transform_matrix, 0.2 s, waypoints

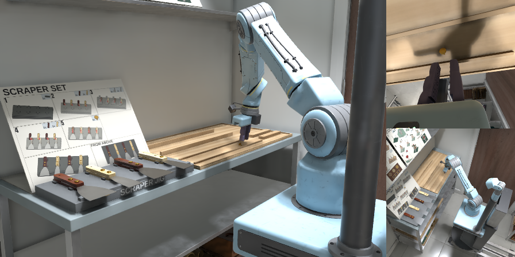R 516 -350 45, 15 0 -99, 1 -100 0, 18. Base. Camera -248 843 363, 64 -74 -20, -76 -65 0
matrix: 0.989 0.011 0.148 0.516 0.011 -1.000 0.000 -0.350 0.148 0.002 -0.989 0.045; gripper: 0.018
base: 0.000 0.000 0.000

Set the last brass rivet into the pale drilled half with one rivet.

matrix: 0.995 0.020 0.102 0.521 0.020 -1.000 -0.002 -0.349 0.102 0.004 -0.995 0.042
